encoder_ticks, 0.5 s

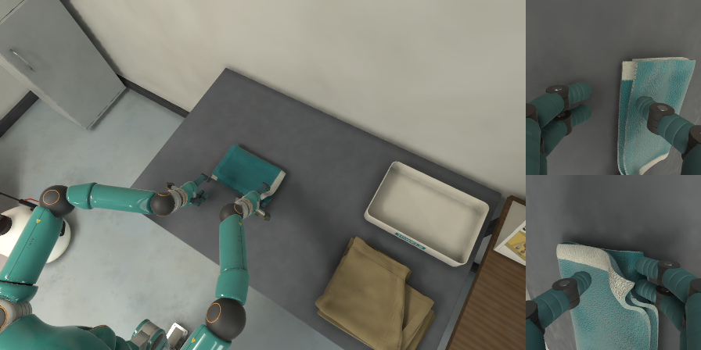R joints 121 37 -111 61 80 -43 -115, 772 -106 47, 61 -1 -79, -79 1 -61, 40, tips 0 -29 145, 12 28 147, -12 28 147. L joints 109 48 -85 88 -125 65 76, 690 95 54, 61 1 -79, 79 0 61, 40, tips 0 29 146, 12 -28 146, -12 -28 147. Torso joints 394. Base. Camera 499 -410 1170, 28 29 -92, 53 -84 -10
3426,2470,785,2742,2953,1558,740,40,0,-29,145,12,28,147,-12,28,147,3286,2593,1082,3044,627,2787,2908,40,0,29,146,12,-28,146,-12,-28,147,394,0,0,2048

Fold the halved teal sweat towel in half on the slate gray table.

3413,2433,802,2676,2977,1552,699,40,0,-29,145,12,28,147,-12,28,147,3286,2593,1082,3045,627,2787,2908,40,0,29,145,12,-28,146,-12,-28,147,394,0,0,2048
